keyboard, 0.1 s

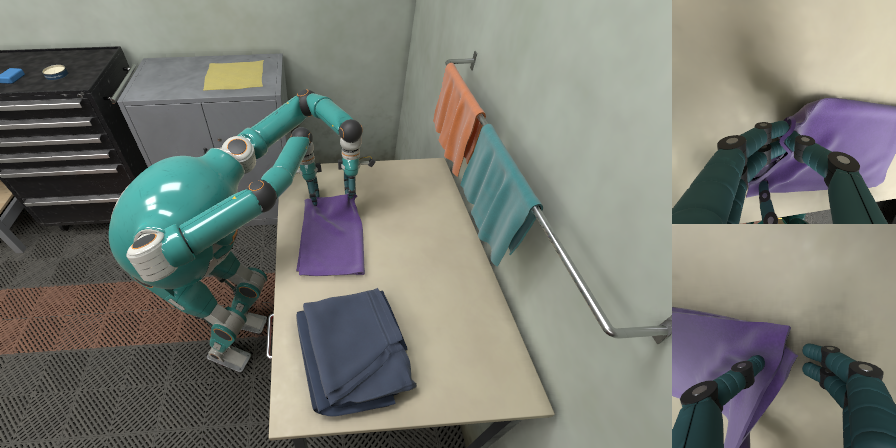R -83 976 1022, 15 95 -26, -8 27 96, 41, tips 0 -30 145, 12 28 146, -12 28 147. L 49 915 981, 2 99 -17, 8 -17 -98, 0, tips 0 8 145, 12 -3 146, -12 -3 146. Base. Camera 1802, 0 74 67, 100 0 0

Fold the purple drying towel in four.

R> d4 f1 s3 k1 e1 j1 x1
